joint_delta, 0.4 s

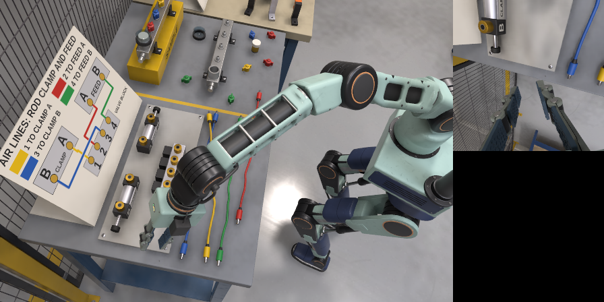R joints -40 64 44 45 138 -59 115, 470 648 108, 19 35 -92, -67 -64 -38, 32. Torso joints 329. Camera 276 804 936, 19 -47 -86, -85 -52 10

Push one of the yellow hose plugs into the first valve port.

R737472673786556568605500
